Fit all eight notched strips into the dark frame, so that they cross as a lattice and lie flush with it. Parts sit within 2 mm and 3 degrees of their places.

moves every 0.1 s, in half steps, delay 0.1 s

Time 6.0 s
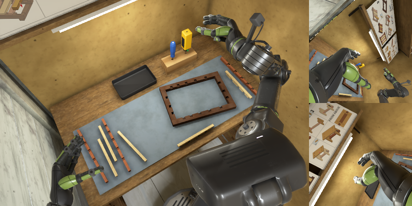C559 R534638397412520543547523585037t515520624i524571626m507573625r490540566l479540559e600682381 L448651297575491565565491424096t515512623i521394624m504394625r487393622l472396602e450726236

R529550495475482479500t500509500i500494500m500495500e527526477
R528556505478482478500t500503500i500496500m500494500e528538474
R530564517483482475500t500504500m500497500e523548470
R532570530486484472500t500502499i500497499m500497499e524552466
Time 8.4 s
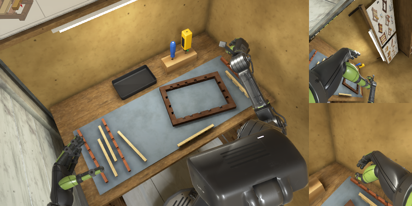C559 R581726452482583553568471567018t515530624i524564625m506564626r490540566l478539559e605725347 L448651297575491566565491424096t515512623i521394624m504394625r487393622l472396602e449726236

R523520489472520489500
R523522487472520490500
R524520485469518492500
R525522483468518494500
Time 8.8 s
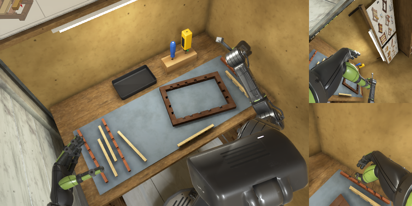C559 R586731449494592538575479563018t515530624i524564625m506564626r490540566l478539559e604723352 L448651297575491566565491424096t515512623i521394624m504394625r487393622l472396602e449726236

R525524483468516494500
R526528486468516494500
R527534488467516491500
R529542489467514491500e495478526
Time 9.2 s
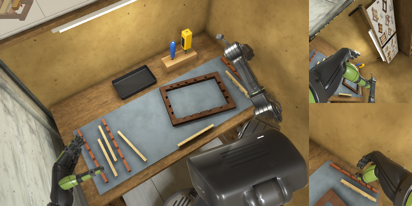C559 R592738445502599514582490557018t515530624i524564625m506564626r490540566l478539559e602719358 L448651297575491566565491424096t515512623i521394624m504394625r487393622l472396602e449726236

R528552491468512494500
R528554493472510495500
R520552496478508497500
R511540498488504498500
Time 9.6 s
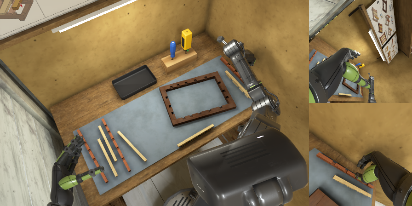C559 R598750443507599490586498551018t515530624i524564625m506564626r490540566l478539559e600716363 L449651297575491566565491424096t515512623i521394624m504394625r487393622l472396602e450726236

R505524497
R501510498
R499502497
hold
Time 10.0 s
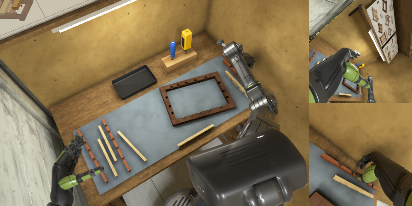C559 R599755443508599487586500550018t515530624i524564625m506564626r490540566l478539559e598716364 L448651297575491565565491424096t515512623i521394624m504394625r487393622l472396602e450726236

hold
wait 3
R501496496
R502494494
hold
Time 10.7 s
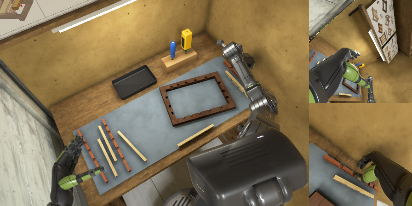C559 R599755443508599487586500550018t515530624i524564625m506564626r490540566l478539559e598716364 L448651297575491566565491424096t515512623i521394624m504394625r487393622l472396602e450726236

hold
hold
R499490497
R497484495
R491476490503494499500
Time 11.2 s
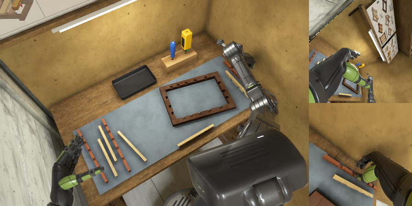C559 R599754443508599487586500550018t515530624i524564625m506564626r490540566l478539559e599716363 L448651297575491566565491424096t515512623i521394624m504394625r487393622l472396602e450726236

R478472484504488499500
R461470472504480499500
R446474465507474498500
R436482457511470498500e519516468
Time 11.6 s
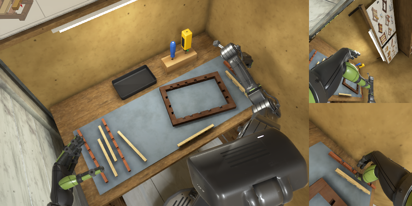C559 R593748439510599492580497560018t515530624i524564625m506564626r490540566l478539559e601717361 L449651297575491565565491424096t515512623i521394624m504394625r487393622l472396602e450726236

R432488456512466496500
R432494456514466496500
R434498457516468497500
R437500456516468497500
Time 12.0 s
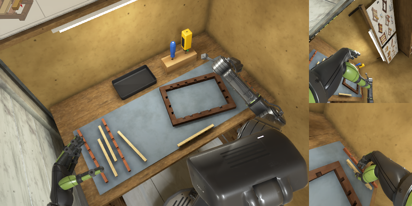C559 R578746430513599505563487577018t515530624i524564625m506564626r490540566l478539559e605721353 L448651297575491565565491424096t515512623i521394624m504394625r487393622l472396602e450726236

R439498456518468498500
R438498458518468496500e520504473
R438500458518468496500e518500477
R440498459520468498500e517502476
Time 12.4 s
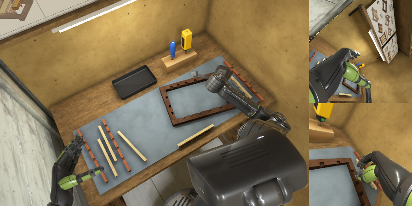C559 R564746422514596522542474587018t515530624i524564625m506564626r490540566l478539559e608724346 L448651297575491565565491424096t515512623i521394624m504394625r487393622l472396602e450726236

R442498459520470498500e516502478
R444500460520470498500
R442500459520470498500
R442500459520470498500
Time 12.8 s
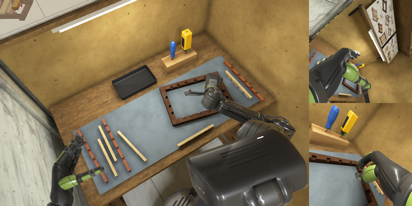C559 R551746414508591540520459589018t515530624i524564625m506564626r490540566l478539559e611724341 L448651297575491565565491424096t515512623i521394624m504394625r487393622l472396602e449726236

R440500459520468498500e510496489
R441500457519468500500e509496492
R440500459519468500500e504500493
R436500457517468499500e500502494
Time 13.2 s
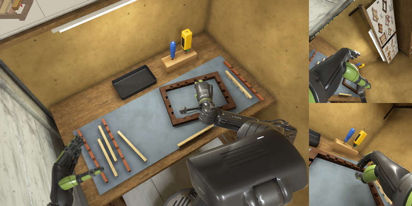C559 R537746406498584554499446584018t515530624i524564625m506564626r490540566l478539559e613724338 L448651297575491565565491424096t515512623i521394624m504394625r487393622l472396602e450726236

R434500457516468501500e497502497
R434500457516466501500e496504501
R433500454515466501500e492506504
R432498456511468499500e487506508
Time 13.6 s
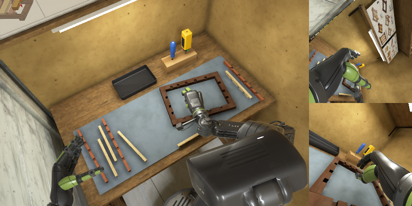C559 R521746397484576562478435573018t515530624i524564625m506564626r490540566l478539559e612725337 L448651297575491565565491424096t515512623i521394624m504394625r487393622l472396602e450726236

R432498458507468498500e482506511
R432500458505468497500e478508514
R432500458504470495500e475508519
R432498458502470494500e471508524
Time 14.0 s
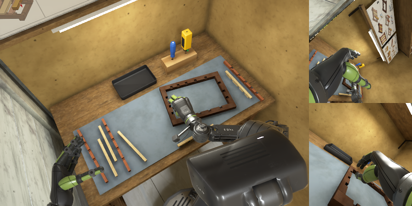C559 R505746388470573561461432562018t515530624i524564625m506564626r490540566l478539559e608727339 L448651297575491566565491424096t515512623i521394624m504394625r487393622l472396602e450726236

R432496458501470492500e468508527
R434498459498470489500e463506530
R432496458496470486500e457504534
R429496459496470486500e449502538
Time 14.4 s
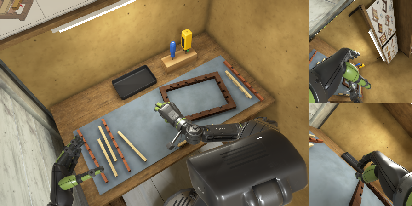C559 R488746377463577552440437550018t515530624i524564625m506564626r490540566l478539559e598730347 L448651297575491566565491424096t515512623i521394624m504394625r487393622l472396602e449726236

R429498459495468484500
R431496460494468481500
R435496461494470479500
R437496462496470480500
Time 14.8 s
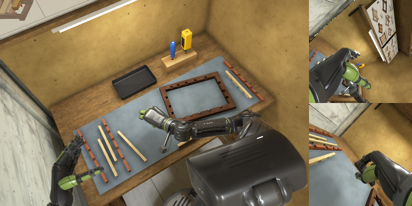C559 R473746369463583542424447537018t515530624i524564625m506564626r490540566l478539559e588730354 L448651297575491566565491424096t515512623i521394624m504394625r487393622l472396602e450726236

R437496462496470480500
R436496464496470480500
R438496464496470480500
R438496464496468480500
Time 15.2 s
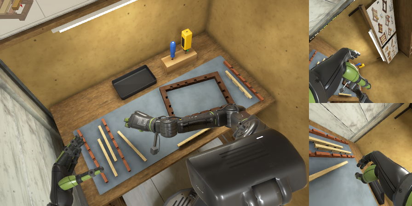C559 R457746360469590531409463516018t515530624i524564625m506564626r490540566l478539559e568727362 L448651297575491566565491424096t515512623i521394624m504394625r487393622l472396602e450726236

R438496464496468480500
R441496463496470480500
R441498463498470480500
R436496464498468482500
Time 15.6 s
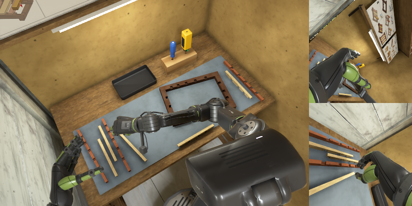C559 R445746353477594524403477497018t515530624i524564625m506564626r490540566l478539559e554722366 L448651297575491566565491424096t515512623i521394624m504394625r487393622l472396602e450726236

R436496464498468482500
R436496464497468484500
R433498461498466487500
R433502461498466487500
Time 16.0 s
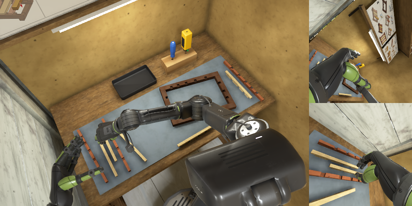C559 R431746344485597518404490473018t515530624i524564625m506564626r490540566l478539559e536715365 L448651297575491566565491424096t515512623i521394624m504394625r487393622l472396602e450726236

R433506461499466489500
R439514462499468491500
R448526468498472493500
R462534476499480496500
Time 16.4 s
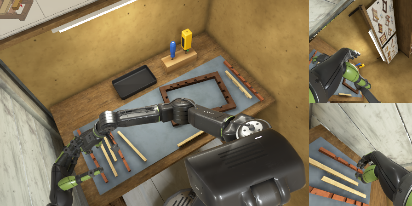C559 R416748336490598514414498450018t515530624i524564625m506564626r490540566l478539559e518708358 L448651296575491565565491424096t515512623i521394624m504394625r487393622l472396602e450726236

R477534486501488498500
R491526495500494500500
R500518500
hold
